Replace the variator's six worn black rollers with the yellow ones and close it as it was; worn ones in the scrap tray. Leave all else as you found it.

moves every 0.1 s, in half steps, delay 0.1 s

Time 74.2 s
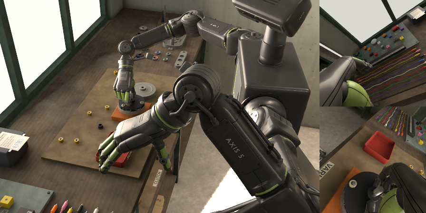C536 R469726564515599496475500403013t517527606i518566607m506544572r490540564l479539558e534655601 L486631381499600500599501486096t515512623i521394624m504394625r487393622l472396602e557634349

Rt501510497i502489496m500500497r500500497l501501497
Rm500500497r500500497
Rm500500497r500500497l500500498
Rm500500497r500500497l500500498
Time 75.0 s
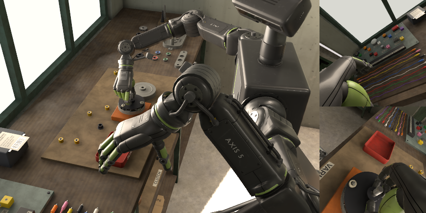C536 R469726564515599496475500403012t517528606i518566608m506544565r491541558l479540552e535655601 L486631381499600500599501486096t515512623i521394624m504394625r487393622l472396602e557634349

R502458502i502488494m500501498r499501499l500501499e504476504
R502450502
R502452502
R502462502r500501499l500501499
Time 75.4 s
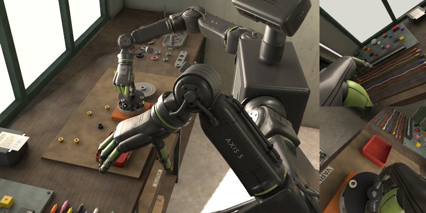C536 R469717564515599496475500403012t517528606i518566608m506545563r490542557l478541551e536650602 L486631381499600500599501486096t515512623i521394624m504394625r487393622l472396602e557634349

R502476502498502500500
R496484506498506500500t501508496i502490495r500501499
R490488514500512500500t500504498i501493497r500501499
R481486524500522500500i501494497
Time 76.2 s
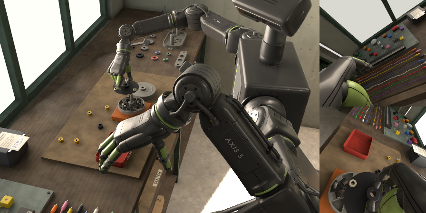C536 R463713573514599492450500414012t518528607i517565608m506545563r490543556l478542551e538649603 L486631381499600500599501486096t515512623i521394624m504394625r487393622l472396602e557634349

R463508549500536500500t500510496i502488494e492502496
R465516547500536500500
R465520547500536500500
R465530549500536500500t501510496
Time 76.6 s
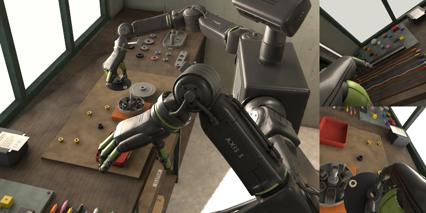C536 R454716583512598487428500430012t517528607i517565608m506545563r490543556l478542551e536650602 L486631381499600500599501486096t515512623i521394624m504394625r487393622l472396602e557634349

R467540549500536500500
R467554545500536500500
R469566541502534502500
R477572533502528502500
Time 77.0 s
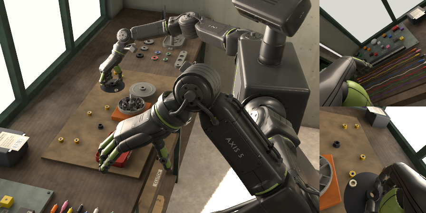C536 R446727593509598484412500452012t518528607i517565608m506545563r490543556l478542551e532656599 L486631381499600500599501486096t515512623i521394624m504394625r487393622l472396602e557634349

R484570522500522502500
R492556512500514500500
R496536506
R498518502
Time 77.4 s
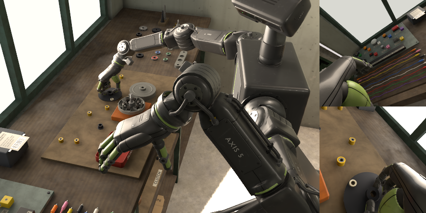C536 R443741598507598483406500465012t518528607i517565608m506545563r490543556l478542551e527666594 L486631381499600500599501486096t515512623i521394624m504394625r487393622l472396602e557634349

R502510500t500508497i501491496
Rt500503499i501497499
Rt500499500i500501500
Rt499496500i499503500
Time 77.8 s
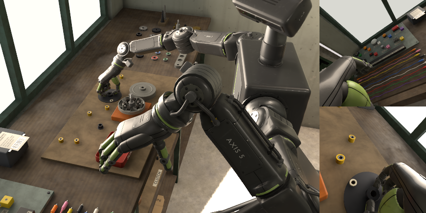C536 R442742598506598483406500465013t518528607i517566608m506545563r490543556l478542551e526669591 L486631381499600500599501486096t515512623i521394624m504394625r487393622l472396602e557634349

R504504500500500500500t499494502i499505500
R504504500t499492501i499508500m500499505r500498504l500498504
Rt499493501i499508500m500498507r500499504l500499503
Rt498493500i499506500m500498508r500498507l501498506
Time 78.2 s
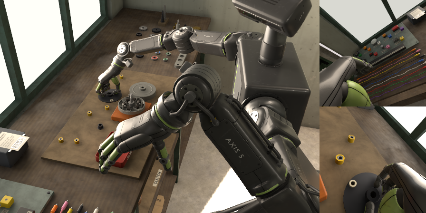C536 R442742598506598483406500466020t517523606i517572607m506544565r490542558l478541552e526669592 L486631381499600500599501486096t515512623i521394624m504394625r487393622l472396602e557634349

Rm500500506l500499502
Rt499497500m500501505r500499506l501498505
Rt500503499i501495499m500501502r500500503
Rt500508499i501491498m500500497r500501499l501500500
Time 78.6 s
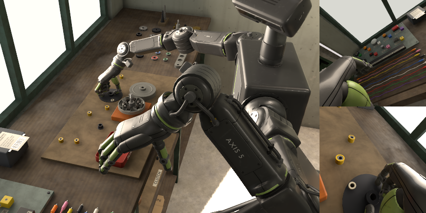C536 R442742598506598483406500466025t516519606i516575607m506543573r490540564l479539557e526669591 L486631381499600500599501486096t515512623i521394624m504394625r487393622l472396602e557634349

Rt501511498i502488497m500500497r500500497
Rm500500497r500500497
R502498498t500496501i499505502m500500503r500500502l500500502
R502488498i499508503m500500504r500500502l500500502
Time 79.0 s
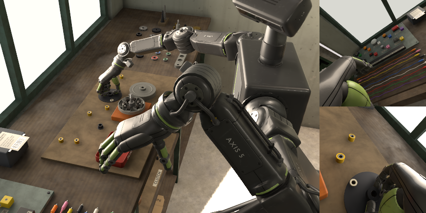C536 R443742598506598483406500466013t517526605i518566605m506544570r490540562l479539556e526669592 L486631381499600500599501486096t515512623i521394624m504394625r487393622l472396602e557634349

R502464498502496500500t499493502i498509503
R504438498502492502500t500497501i500503501r500500502l500500502
R508414492504484502500t500500501
R512400486506474502500t500501500i500498500l500500501
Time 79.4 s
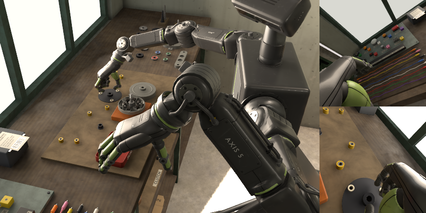C536 R443733598506599485408500461024t517520607i516574608m506543574r490540565l479539559e528664595 L486631381499600500599501486096t515512623i521394624m504394625r487393622l472396602e557634349

R515400476508460506500
R519410468510446508500
R521432466510438510500
R521456468510440510500
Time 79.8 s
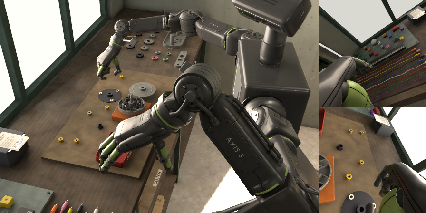C536 R447712591504600495430499429022t517521607i516572608m506543574r490541566l479539560e532652599 L486631381499600500599501486096t515512623i521394624m504394625r487393622l472396602e557634349

R517480474508454508500
R512492484504470506500
hold
R504498498500496500500
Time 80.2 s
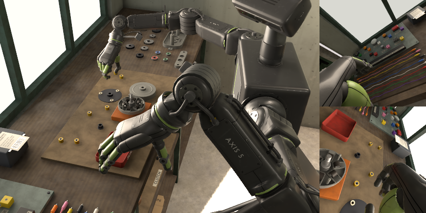C536 R449709588500600500449500414022t517521607i516572608m506543574r490541566l479539560e531652599 L486631381499600500599501486096t515512623i521394624m504394625r487393622l472396602e557634349

hold
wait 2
Rt500498504i499504505
Rt502490513i498514514
Rt500479517i498525516
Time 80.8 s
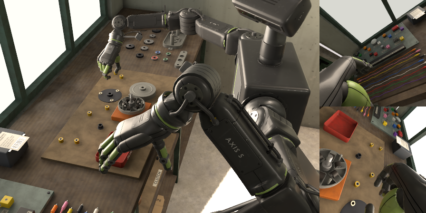C536 R449709587500600500450500414023t516520607i516573609m506543574r490541566l479539560e531652599 L486631381499600500599501486096t515512623i521394624m504394625r487393622l472396602e557634349

Rt499473512i500527509
Rt500477504
Rt499488499
Rt499496499i501502499
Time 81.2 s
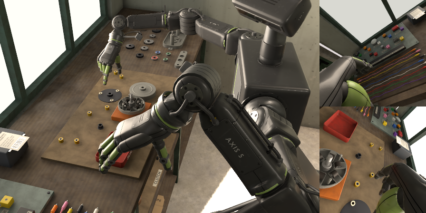C536 R449709587500600500450500414065t517494624i515603624m506543574r490541566l479539560e531652599 L486631381499600500599501486096t515512623i521394624m504394625r487393622l472396602e557634349

Rt498498499i500501500
hold
Rt499514501i499484502
R504498500t500518502i500486502
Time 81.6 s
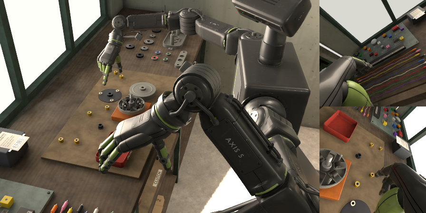C536 R449709587500600500450500414071t515489623i515606623m506543574r490541566l479539560e531652599 L486631381499600500599501486096t515512623i521394624m504394625r487393622l472396602e557634349

R506498496500498500500t500516501i500487501
R512496486500492500500t500513500i500490500
R517494476500486502500t500512500i500489500
R521496468500478502500t500515500i500490500
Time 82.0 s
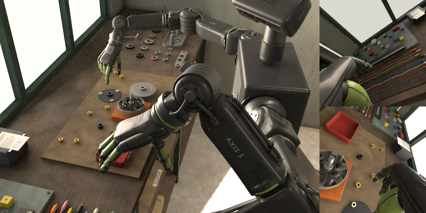C536 R450709586500600500452500412044t515507624i515589626m506543574r490541566l479539560e532652599 L486631381499600500599501486096t515512623i521394624m504394625r487393622l472396602e557634349

R523498463502472502500i500489500e504490502
R525500461502464502500t500509500i500488500
R525500461500458504500t500508500i500487500
R525502459500452504500t500509500
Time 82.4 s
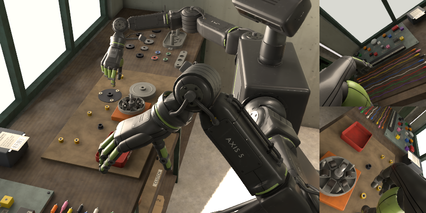C536 R454709578498600502471501404022t515522625i515574626m506543574r490541566l479539560e533651600 L486631381499600500599501486096t515512623i521394624m504394625r487393622l472396602e557634349

R527504461502448504500t501504499i501494499m500500499r500500499
R527506461502444504500t500501500i500496500m499500500r500499500
R525508463500440504500t500503499i500494499m500500499
R523510463498434506500t500510498i501488497m500500498r500500498l500500498e471504477
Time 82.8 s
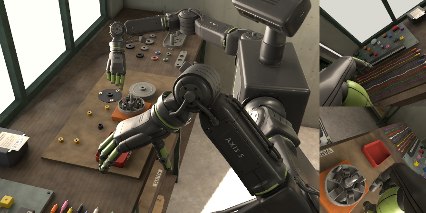C536 R460710570494600501510502401011t515528624i516565625m506543574r490540566l479539560e530652598 L486631381499600500599501486096t515512623i521394624m504394625r487393622l472396602e557634349

R523512467498430506500t500501500i500497500m500500501r499500500l501500500e473500475
R523516467498428506500t501506498i501494498m500500499r500501499l500500499e471504473
R521520470498428506500t500496501i499507501m500500501r500500501l500500501e469508471
R519524474496432504500i499505501e473510471
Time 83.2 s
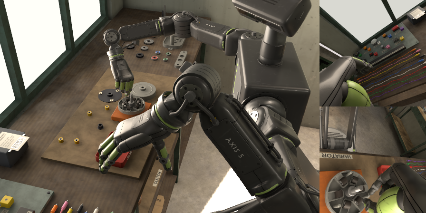C536 R464713562489599496558503419002t515533623i516558624m506543574r490540565l479539559e524653593 L486631381499600500599501486096t515512623i521394624m504394625r487393622l472396602e557634349

R516524482496442504500m500500501
R512518490498460502500
R506510494498476502500i500501500
R504504498
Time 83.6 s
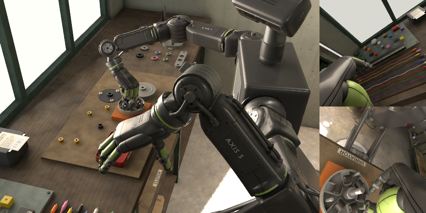C536 R467718557489599489587504450007t515531624i515563625m506544574r490540566l478539560e519655588 L486631381499600500599501486096t515512623i521394624m504394625r487393622l472396602e557634349

R502500502500498500500
hold
hold
R502506502
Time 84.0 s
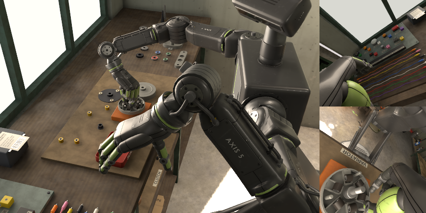C536 R467719556490599489589504454008t515530624i515563625m506544574r490540566l478539560e519655587 L486631381499600500599501486096t515512623i521394624m504394625r487393622l472396602e557634349

R502514502
R502522502
R502526502
R502520502
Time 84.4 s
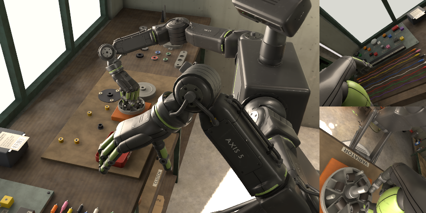C536 R467722556490599489589504454008t515530624i515563625m506544574r490540566l478539560e518657587 L486631381499600500599501486096t515512623i521394624m504394625r487393622l472396602e557634349

R502512502
hold
hold
Rt500504500i500496500
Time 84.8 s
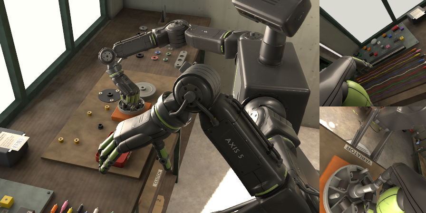C536 R467726557490599489589504454008t515531624i515563625m506544574r490540566l478539560e518659586 L486631381499600500599501486096t515512623i521394624m504394625r487393622l472396602e557634349

hold
Ri501496500
Ri500500499
Rt500503499i500495499
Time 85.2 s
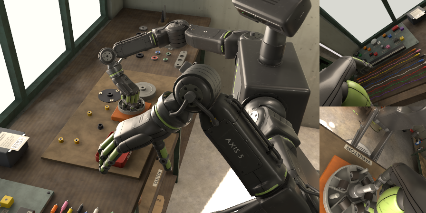C536 R467726557490599489589504454004t515533624i516561626m506544574r490540566l478539560e518659586 L486631381499600500599501486096t515512623i521394624m504394625r487393622l472396602e557634349

Rt501506498i501492498m500500497r500500497l501500497
hold
Rt500506499m500500497r500500497
Rm500500497r500500497l500500498
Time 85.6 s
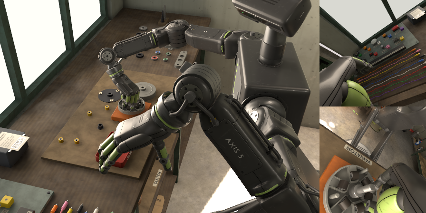C536 R468726557490599489589504454003t515534624i516560626m506544572r490540564l479539557e518659586 L486631381499600500599501486096t515512623i521394624m504394625r487393622l472396602e557634349

Rm500500497r500500497l500500498
Rt501506498m500500497l500500498
Rm500500497r500501497l500501498
R502494502
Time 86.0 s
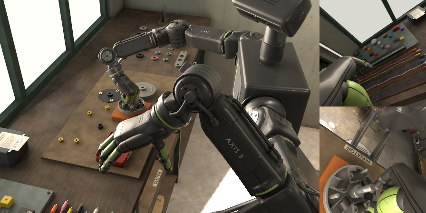C536 R468726557490599489589504454003t515534624i516559626m506544569r490540561l479539555e518659586 L486631381499600500599501486096t515512623i521394624m504394625r487393622l472396602e557634349

R502486502m500500497l500501498
R502476500
R502470498500502500500m500501498r499501499l500501499
R502472490502508498500e502482502
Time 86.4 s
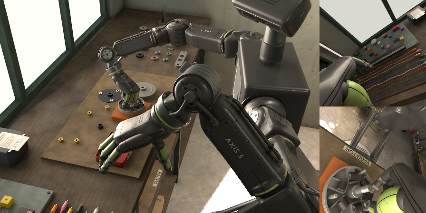C536 R467723556489599489589504454003t516534624i516559626m507544565r490541558l478541553e518658587 L486631381499600500599501486096t515512623i521394624m504394625r487393622l472396602e557634349

R500474480504516498500e498484500
R495476460504524496500e494488494
R495482442504532494500e492494490
R492486424504534494500e486496482
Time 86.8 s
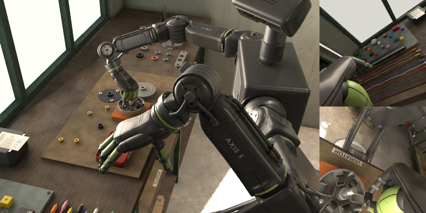C536 R467718552490599492583504444003t516534624i516559626m507545564r490542558l478541552e518655587 L486631381499600500599501486096t515512623i521394624m504394625r487393622l472396602e557634349

R490490414504534494500e481502476
R490498406502532494500e475504469
R490502404502530496500e473504465
R490506400502528496500e475506461
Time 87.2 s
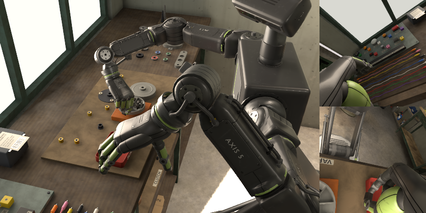C536 R465716533494600497566502425003t516534624i516559626m507545564r490542558l478541552e514654581 L486631381499600500599501486096t515512623i521394624m504394625r487393622l472396602e557634349

R490514402502526496500e473512455
R488522404500522496500e475516449
R490532410500518496500e473520443
R492544420500514498500e479528444
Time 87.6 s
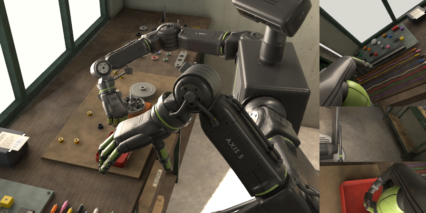C536 R462719512498600500551501414003t516534624i516559626m507545564r490542558l478541552e508657571 L486631381499600500599501486096t515512623i521394624m504394625r487393622l472396602e557634349

R495554434500512500500e483532448
R495552454498508500500
R497548476
R500532492500502502500
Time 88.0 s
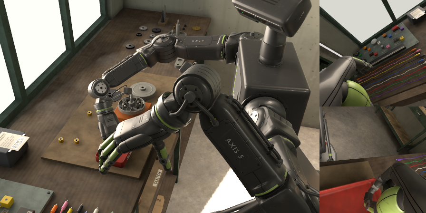C536 R460730497500600500543500410003t516534624i516559626m507545564r490542558l478541552e504663560 L486631381499600500599501486096t515512623i521394624m504394625r487393622l472396602e557634349

R502516500t500504499i501495498
Rt500502500i500498500
Rt500499500i500501500
Rt500497500i499503500
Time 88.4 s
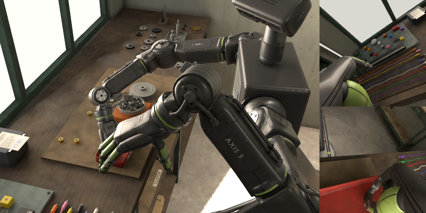C536 R460735495500600500542500409004t516534624i516559625m507545564r490542558l478541552e504666558 L486631381499600500599501486096t515512623i521394624m504394625r487393622l472396602e557634349

hold
Ri500502500
Ri500502500m500499503r500500502l500499502
Rm500499505r500499504l501498503
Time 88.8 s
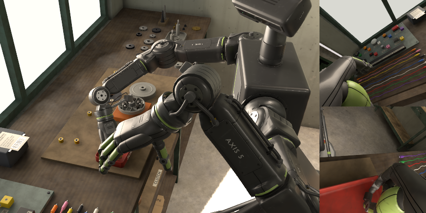C536 R460735495500600500542500409008t515531624i515562625m507545564r490542558l478541552e504666558 L486631381499600500599501486096t515512623i521394624m504394625r487393622l472396602e557634349

Rm500500504l500499502
Rt500499500m500501504l501498503
Rm500501503r500500502l501499503
Rr500500502l501499503
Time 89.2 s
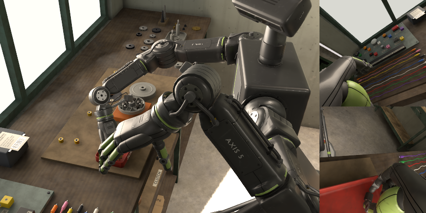C536 R460735495500600500542500409008t515531624i516564626m507544569r490541561l478540555e504666558 L486631381499600500599501486096t515512623i521394624m504394625r487393622l472396602e557634349

Rm500500502r500500502
Rr500500502l500500502
R502492502m500500502r500500502
R502482504i500498500m500499502r500500502
R502462514i500499500
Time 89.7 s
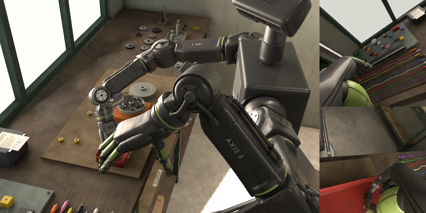C536 R460735495500600500542500409009t515530624i516564626m507545572r490540565l479539559e504666558 L486631381499600500599501486096t515512623i521394624m504394625r487393622l472396602e557634349

R503444530498500502500
R503434556496500502500e515464554
R506436582496500502500e525462567
R506448602496500502500e529470569
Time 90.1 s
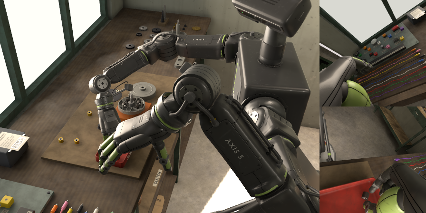C536 R460724502498600499542500409008t515530624i516563626m507544574r490540566l479539560e506660566 L486631381499600500599501486096t515512623i521394624m504394625r487393622l472396602e557634349

R506462614496500502500e537482569
R507476620496498502500e541492563
R505484620496498504500e537494553
R505492618496500502500e537500545
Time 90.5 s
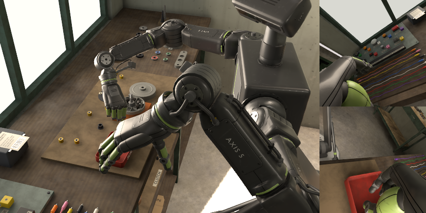C536 R461716526496600496543498410008t515530624i516563626m507544574r490540566l479539560e514655582 L486631381499600500599501486096t515512623i521394624m504394625r487393622l472396602e558633349

R507498618496500502500e535502539
R506510614496500502500e529506529
R506516602496500504500e520508522
R506518574
